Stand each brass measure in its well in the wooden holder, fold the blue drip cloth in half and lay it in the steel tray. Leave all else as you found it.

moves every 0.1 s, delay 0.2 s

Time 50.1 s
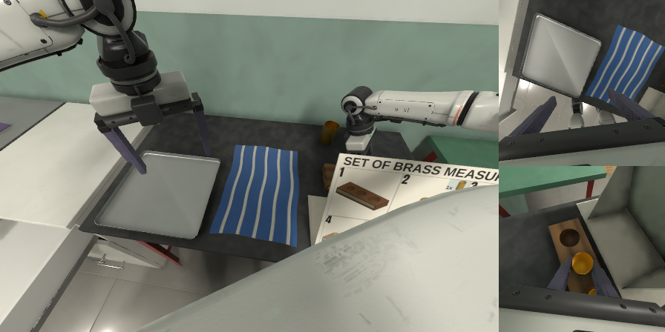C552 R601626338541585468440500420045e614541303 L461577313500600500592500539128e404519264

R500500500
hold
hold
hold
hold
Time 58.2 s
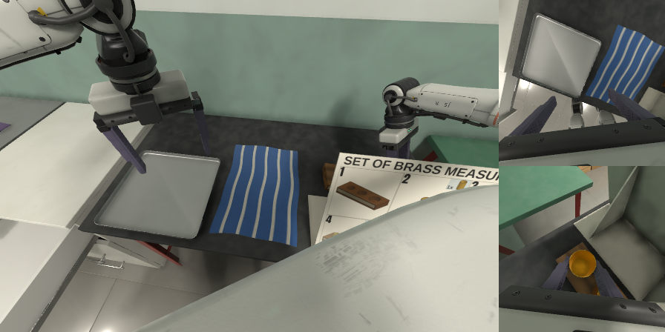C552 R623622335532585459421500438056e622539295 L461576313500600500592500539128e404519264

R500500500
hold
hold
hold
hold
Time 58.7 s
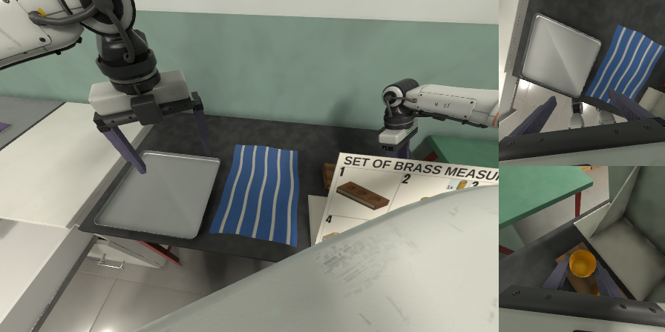C552 R623622335532586459421500438056e622539295 L461576313500600500592500539128e404519264

hold
R500500500500500500515 L500500500500499500500
L500500500500495500500
L500501501500490500497
L501501501500484500500
L501502502500478500495
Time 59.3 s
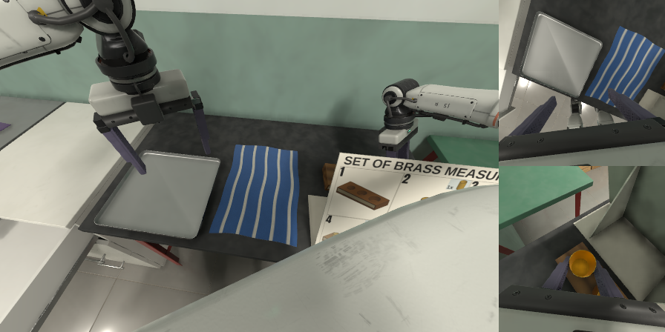C552 R623622335532586459421500438056e622539295 L461576313500600500589500546128e404519264

R500496500 L501502502500474500500
R500491500 L501503502500472501500
R500486500 L501503502501472501500
R500482500 L502503503501472500496
R500478500 L502502503500471500500
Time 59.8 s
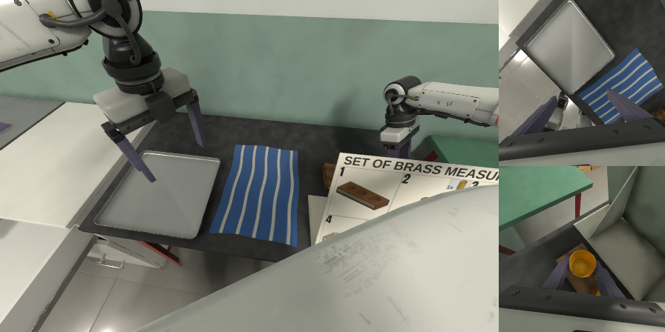C552 R623618335532586459421500438071e622538294 L461578314499600500557501582123e406518265

R499475501 L501503503500471500497
R496471504498501499500 L501503502500472501500
R493470506497503498503 L501503503500472501500
R488476509496504498500e488494518 L502503503500474501500
R486482511495504498500e482486523 L502504503500477500500e502498501
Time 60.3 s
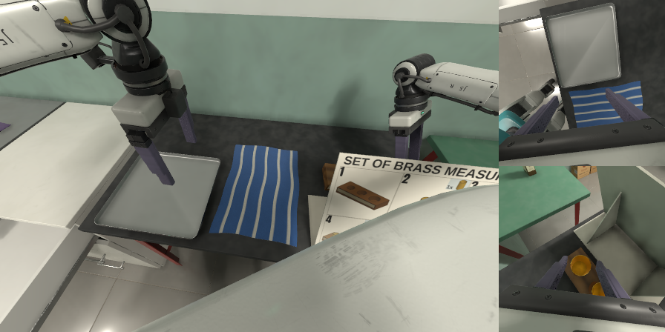C552 R621604337532585457420500440071e622536295 L462579316498600499506501600116e408518266

R484483514494504497503e476480528 L502504503500478500495e504497501
R481482516494506496500e468479532 L502504504500475501500
R478482518494506496503e461477533 L502505504500472501500
R476483518494505496500e456480532 L503506504500471501500
R474484516495504497503e456485528 L503506505500471501495
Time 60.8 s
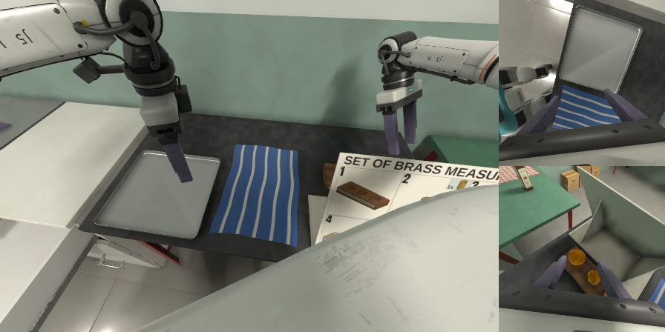C552 R611594344532577445415498448079e607526310 L463582317497600498460501591111e410516267

R471488513496501498500e461489520 L503506505499472501500
R468492509498498500500e470491514 L503506505499472501500
R467497505499495502500e481493507 L504507505499471501500
R467500502500493503500 L504507505499471500495
R466502499502491504500 L504507506499472500500
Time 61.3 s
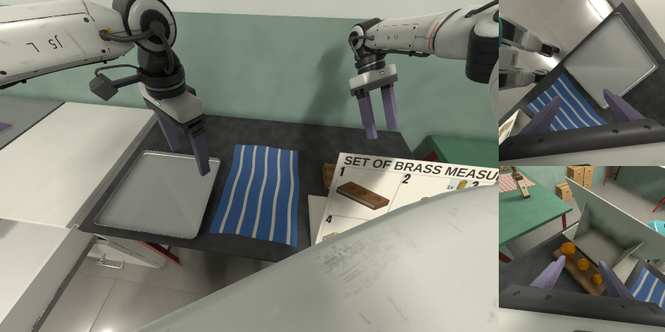C552 R595588350534573441415497448082e588520320 L465585320497600495418501557106e415517270

R466504496503490505500 L504508506499472501500
R467507494504489506500 L505508506499471501500
R467509493504488507500 L506508507499471500495
R468509493504488507500 L505508507498471500500
R468508493504488507500 L505509507498472500497
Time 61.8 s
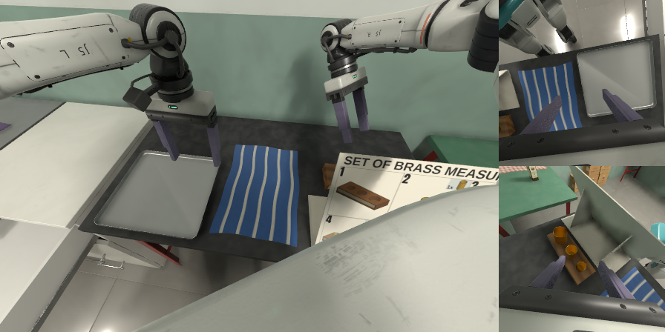C552 R577591348538579452428493431082e588516319 L467589324500600491400501505096e419519272

R468509492505488507500e500492498 L506509508498472499500
R467509492505487508500 L506509508499471499500
R467509492504487507500 L506509508499471499500
R467509492504488507500 L506510508498472499496
R467509492504488507500 L507510509498472499500
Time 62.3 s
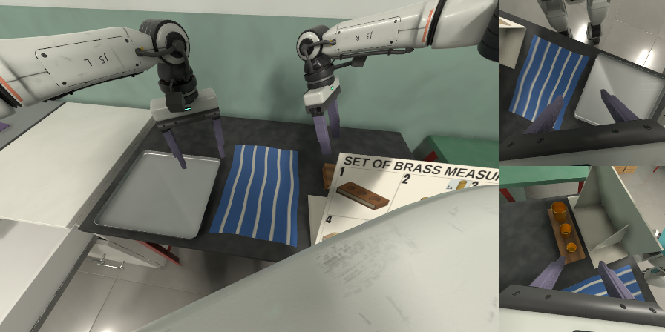C552 R559596344537588469448492415082e587513318 L470594328507599490412501452093e422522274

R467508492504487507500 L507510510499471499500
R466508492505487507500e496505503 L506510510499471498500
R466509492505488507500e495507504 L506510510499472498496
R468509493504488507500 L507510510499472498500
R470507493504489507500 L507510510499472498500
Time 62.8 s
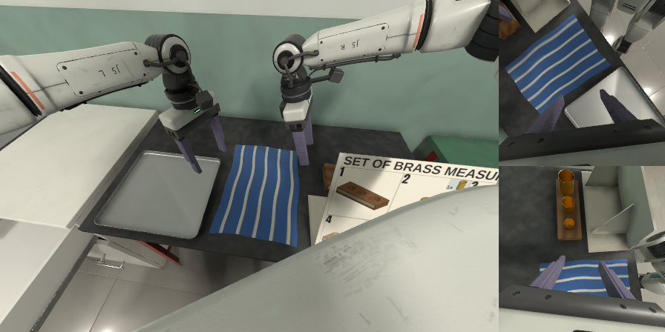C552 R540601339531594485471495405082e584514320 L474600333515599492449501414085e424526275

R473507493503490506500 L505510509499475498500
R476506494503491505500 L504508507499479498497
R481505496503493504500 L504506506499485499500
R485503496502494503500 L502503504500491499500
R489502497501496503500 L501501501500496500500
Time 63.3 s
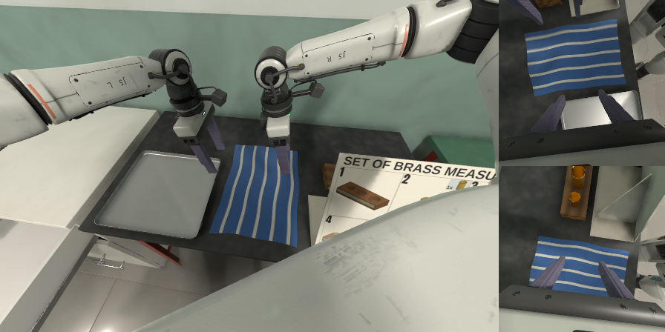C552 R526604336523597496489499401082e580515321 L477605338520598498490500401082e424528275

R492502498500497502500 L500500500
R497501499500499501500
hold
hold
hold
